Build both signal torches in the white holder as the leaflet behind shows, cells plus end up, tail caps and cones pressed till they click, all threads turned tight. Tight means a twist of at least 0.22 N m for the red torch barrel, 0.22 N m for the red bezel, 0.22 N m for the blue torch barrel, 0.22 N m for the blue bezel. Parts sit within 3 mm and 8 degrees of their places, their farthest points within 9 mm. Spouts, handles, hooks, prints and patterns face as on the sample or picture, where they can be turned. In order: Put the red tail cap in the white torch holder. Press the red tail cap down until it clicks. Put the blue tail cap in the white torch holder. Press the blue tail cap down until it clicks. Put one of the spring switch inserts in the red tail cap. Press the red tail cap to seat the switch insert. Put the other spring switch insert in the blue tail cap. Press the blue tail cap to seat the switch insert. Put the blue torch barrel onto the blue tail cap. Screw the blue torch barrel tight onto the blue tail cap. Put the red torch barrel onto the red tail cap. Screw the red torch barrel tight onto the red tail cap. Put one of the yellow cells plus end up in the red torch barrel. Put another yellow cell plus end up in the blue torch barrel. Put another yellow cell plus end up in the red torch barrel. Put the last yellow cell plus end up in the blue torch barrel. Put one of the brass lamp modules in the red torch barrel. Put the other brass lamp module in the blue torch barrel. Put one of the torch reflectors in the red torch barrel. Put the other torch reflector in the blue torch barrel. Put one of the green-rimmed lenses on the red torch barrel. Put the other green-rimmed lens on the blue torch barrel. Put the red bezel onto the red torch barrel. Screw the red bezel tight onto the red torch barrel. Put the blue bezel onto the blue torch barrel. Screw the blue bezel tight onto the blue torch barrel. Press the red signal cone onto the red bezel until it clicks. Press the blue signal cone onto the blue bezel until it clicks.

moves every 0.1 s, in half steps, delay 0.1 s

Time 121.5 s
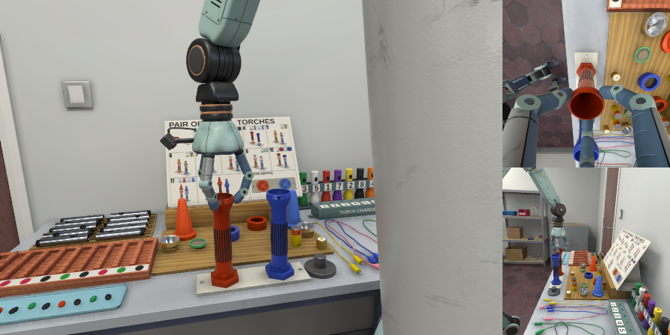C511 R486541389501600500542500591044t500470646i528513646m476517646e523410351

R501498502500578500500i477495492m514484493
R501500502500550500500i476499492m512480493
R502500499500522500500i477503492m510476492
R502500499500508500500i477505493m508473492
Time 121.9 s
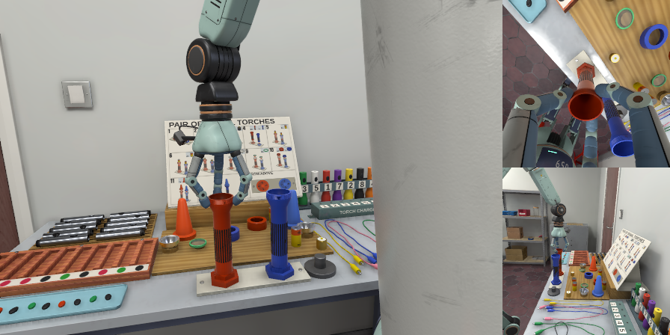C511 R486541390500600500585500553043t500471646i527507645m479523645e523410351

Ri478506493m508471492
R503500497
Rt500509497i491500497m508489496
Rt500501500i501498500m501501500
